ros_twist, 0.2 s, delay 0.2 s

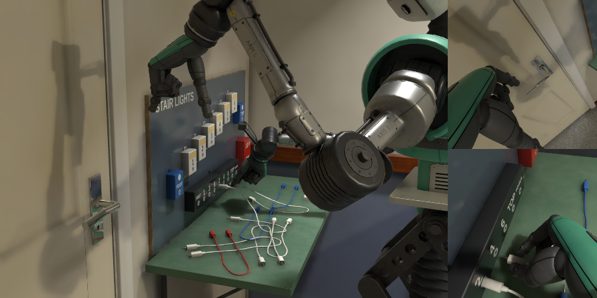R 647 -262 877, 54 31 -78, 18 -95 -26, 2, tips 17 34 125, 16 57 126, 7 44 64, -10 43 58, -22 42 52. L 373 455 1243, 0 0 -100, -100 0 0, 72, tips 15 12 123, 15 -106 124, 6 -44 74, -10 -40 66, -21 -39 60. Base. Camera -162 1220 1389, 49 -84 -23, -87 -50 1

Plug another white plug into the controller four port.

right_twist: {linear: {x: 0.023, y: 0.003, z: 0.000}, angular: {x: 0.00, y: 0.00, z: 0.00}}
right_gripper: {position: 0.000}
right_thumb: {thumb_x: 0.000, thumb_y: 0.000, thumb_z: 0.000}
right_index: {index_x: 0.000, index_y: 0.000, index_z: 0.000}
right_middle: {middle_x: 0.000, middle_y: 0.000, middle_z: 0.000}
right_ring: {ring_x: 0.000, ring_y: 0.000, ring_z: 0.000}
right_little: {little_x: 0.000, little_y: 0.000, little_z: 0.000}
left_twist: {linear: {x: 0.000, y: 0.000, z: 0.000}, angular: {x: 0.00, y: 0.00, z: 0.00}}
left_gripper: {position: 0.072}
left_thumb: {thumb_x: 0.000, thumb_y: 0.000, thumb_z: 0.000}
left_index: {index_x: 0.000, index_y: 0.000, index_z: 0.000}
left_middle: {middle_x: 0.000, middle_y: 0.000, middle_z: 0.000}
left_ring: {ring_x: 0.000, ring_y: 0.000, ring_z: 0.000}
left_little: {little_x: 0.000, little_y: 0.000, little_z: 0.000}
cmd_vel: {linear: {x: 0.000, y: 0.000}, angular: {z: 0.00}}
